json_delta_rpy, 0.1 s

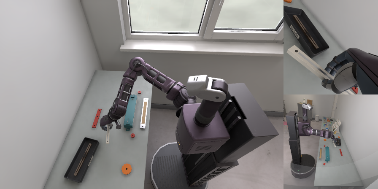R 512 -140 103, 0 0 -100, 100 -1 0, 12, tips 13 26 104, 20 50 105, 5 50 105, -8 34 48, -18 34 43. Base. Camera 299 283 942, -1 -62 -78, -100 7 -4

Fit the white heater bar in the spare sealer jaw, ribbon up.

{"arm": {"grip": 0.00}}
